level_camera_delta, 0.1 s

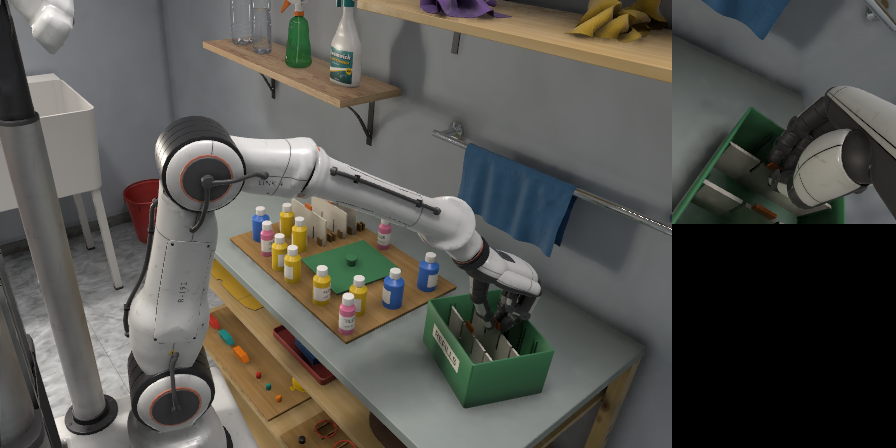R 339 687 851, 9 100 1, 96 -9 28, 4, tips 22 54 176, 33 79 178, 9 79 177, -14 61 79, -31 60 72. Base. Camera 787, 2 50 87, 100 -4 0

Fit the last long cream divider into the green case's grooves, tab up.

R500480500500500500505t500497500i500502500m500502500r500500500l501500500 B500500500
